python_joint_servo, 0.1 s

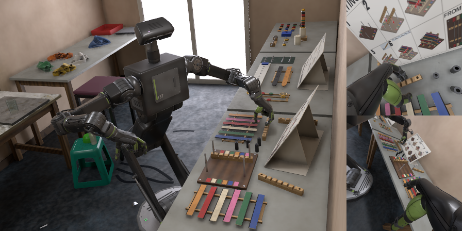R joints -29 79 44 110 116 -85 -52, 330 -384 240, -1 1 -100, 35 93 1, 96, tips 15 -12 123, 24 105 124, 6 106 125, -10 41 66, -21 39 60. L joints 7 59 -8 120 42 -97 70, 385 377 89, -18 -19 -96, -71 -65 26, 40, tips 15 -19 124, 24 -74 125, 7 -74 125, -10 -41 66, -21 -39 60. Torso joints 419. Base. Camera 1526 -943 1051, -74 50 -45, 60 79 -13
right.servo_j([-0.502, 1.379, 0.770, 1.927, 2.033, -1.488, -0.914])
right.gripper.move(0.096)
right.move_thumb(0.015, -0.012, 0.123)
right.move_index(0.024, 0.105, 0.124)
right.move_middle(0.006, 0.106, 0.125)
right.move_ring(-0.010, 0.041, 0.066)
right.move_little(-0.021, 0.039, 0.060)
left.servo_j([0.128, 1.031, -0.141, 2.101, 0.741, -1.693, 1.218])
left.gripper.move(0.040)
left.move_thumb(0.015, -0.019, 0.124)
left.move_index(0.024, -0.074, 0.125)
left.move_middle(0.007, -0.074, 0.125)
left.move_ring(-0.010, -0.041, 0.066)
left.move_little(-0.021, -0.039, 0.060)
torso.move(0.419)
base.move(0.000, 0.000, 0.000)

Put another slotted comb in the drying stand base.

right.move_index(0.023, 0.106, 0.124)
left.servo_j([0.116, 1.035, -0.087, 2.023, 0.749, -1.717, 1.285])
